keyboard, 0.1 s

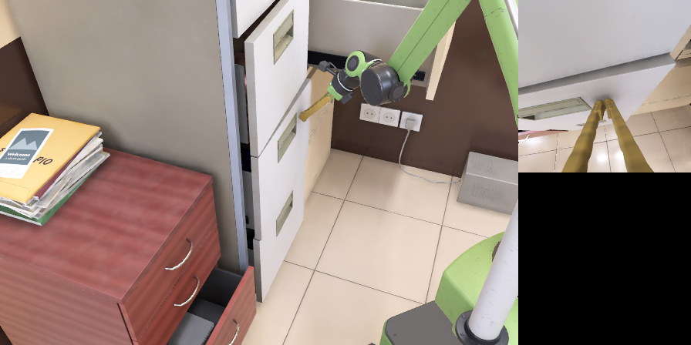R 114 893 1287, -58 77 24, 39 0 92, 0. Camera 1112, -2 66 75, 100 3 0

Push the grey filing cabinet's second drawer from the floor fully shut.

> a2 w1
